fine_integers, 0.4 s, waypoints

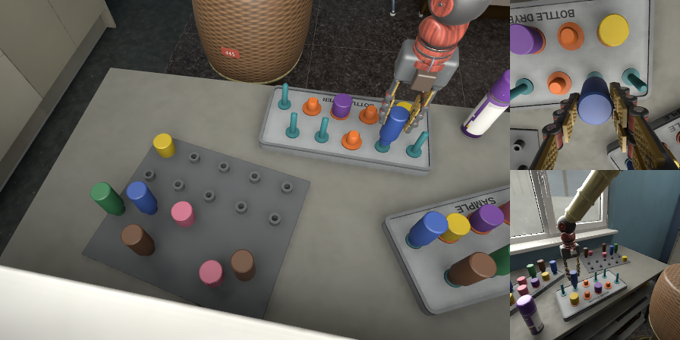R 397 502 138, 0 0 -100, -10 100 0, 42. Base. Camera 932 406 711, -46 -22 -86, -37 93 -4
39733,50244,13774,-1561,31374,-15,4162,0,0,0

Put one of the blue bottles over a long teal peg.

39715,50245,11512,-1556,31298,46,5473,-13,19,1
